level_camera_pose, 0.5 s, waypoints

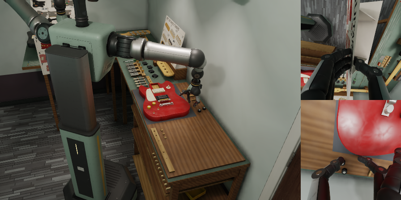R 305 1040 1417, -3 100 2, -53 -3 85, 34, tips 0 -27 145, 23 102 129, 0 25 146, -23 101 131. L -599 720 1793, -3 100 7, -42 -8 91, 0, tips 0 9 144, 23 -6 146, 0 -6 146, -23 -6 146. Base. Camera 1122, 1 59 81, 100 -2 0
R576760604497600502447497585034t500500500i500500500m500500500r500500500 L350680698497600507458492591000t500500500i500500500m500500500r500500500 B500500500

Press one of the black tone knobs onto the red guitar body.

R591765603499600501453498588034t500501501r500503498 Lt500478487i500513494m500514493r500513494
